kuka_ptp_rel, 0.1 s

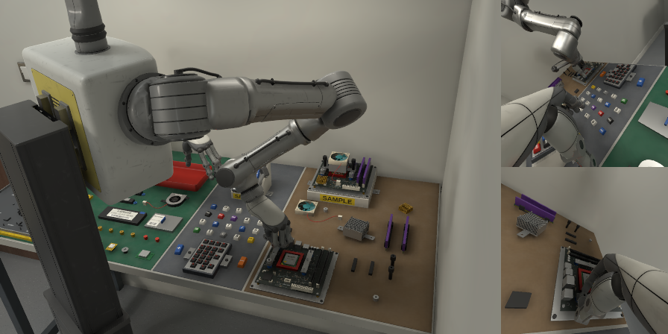R joints 77 24 -125 125 68 -87 -146, 370 -162 37, 0 -2 -100, 3 -100 2, 1, tips 17 37 122, 19 62 124, 7 47 78, -11 44 69. L joints 27 72 -65 140 58 -42 -11, 379 193 133, 0 0 -100, -14 99 0, 104, tips 9 10 133, 25 -112 135, 7 -113 135, -11 -113 131. Torso joints 906. Base. Camera -307 -903 880, 54 67 -51, 75 -66 -7

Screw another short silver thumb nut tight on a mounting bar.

R: PTP_REL {A1 -1.25, A2 1.87, A3 3.87, A4 -2.72, A5 6.29, A6 1.50, A7 4.41}
R: GRIP(0.0)
R: SET_ring({ring_x 0.0, ring_y 0.1, ring_z -1.8})
L: PTP_REL {A1 0.02, A2 -0.05, A3 0.00, A4 -0.01, A5 -0.02, A6 -0.05, A7 0.04}
